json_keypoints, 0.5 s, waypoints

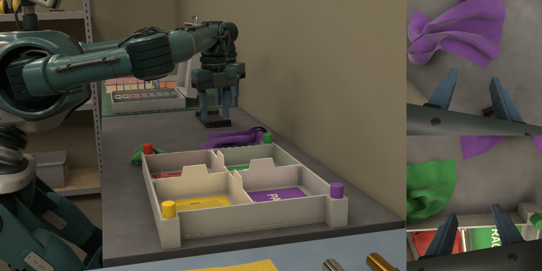R 487 -149 130, 1 1 -100, 98 18 1, 50. L 568 65 120, 0 0 -100, -77 64 1, 47. Base. Camera 233 -1376 401, 17 95 -25, 98 -19 -4
{"right": {"points": [486.6, -150.3, 250.3, 452.9, -155.1, 130.0, 521.6, -142.4, 130.5]}, "left": {"points": [568.7, 64.7, 239.8, 542.6, 86.6, 120.0, 594.0, 44.0, 119.6]}, "base": [0.0, 0.0, 0.000]}

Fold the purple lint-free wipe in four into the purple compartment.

{"right": {"points": [486.6, -150.2, 250.3, 452.9, -155.0, 130.1, 521.6, -142.4, 130.6]}, "left": {"points": [568.2, 69.6, 133.5, 548.5, 97.6, 13.7, 587.1, 43.2, 13.3]}, "base": [0.2, -0.3, 0.000]}
